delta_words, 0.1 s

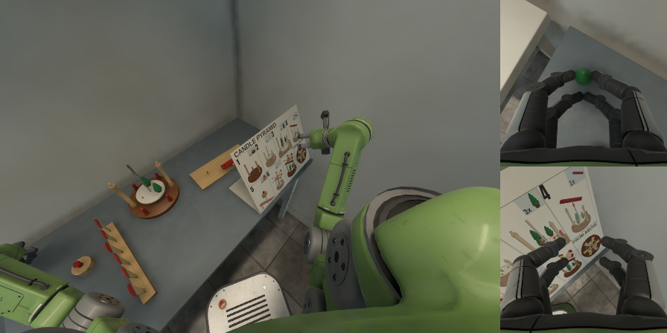R 242 460 512, -9 71 70, 99 -1 14, 51, tips 18 -34 147, 18 34 147, -18 34 147, -18 -34 147. L -739 609 97, -49 86 14, 25 -2 97, 21, tips 19 17 147, 18 -19 147, -18 -7 143, -18 7 143. Base. Camera 675, 0 78 63, 100 0 0

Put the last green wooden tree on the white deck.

R right 1 tipaway 0 open 1t500500500i500500500m500500500r500500500 L right 42 up 33 away 24 tipaway 2 cw 6 tipleft 3 close 15t500491497i500515495m500502499r500498499 B500500500
